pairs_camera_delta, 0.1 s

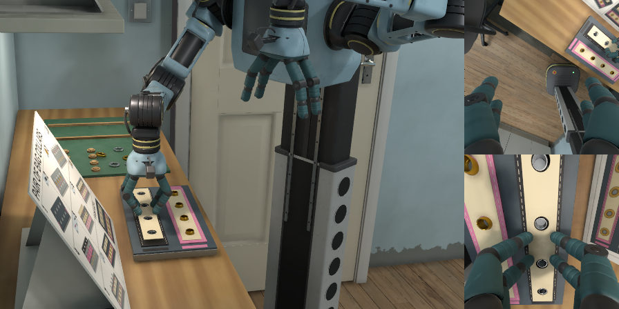R -190 115 1391, -5 94 34, -97 4 -24, 21, tips 19 -19 130, 19 19 130, -19 19 130, -19 -18 130. L 86 -96 1117, -5 94 34, -72 -27 64, 112, tips 19 66 131, 19 -66 131, -19 -66 131, -19 66 131. Base. Camera 1494, 5 -94 -34

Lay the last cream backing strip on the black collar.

R: position x=+0 y=+5 z=+2 grip=-15 thumb thumb_x=+0 thumb_y=+11 thumb_z=-4 index index_x=+0 index_y=-20 index_z=-8 middle middle_x=+0 middle_y=-20 middle_z=-8 ring ring_x=+0 ring_y=+22 ring_z=-9 | L: position x=+0 y=+0 z=+0 rotation rx=-0.1 ry=+0.0 rz=+0.0 | base forward=+0 left=+0 turn_left=+0.0
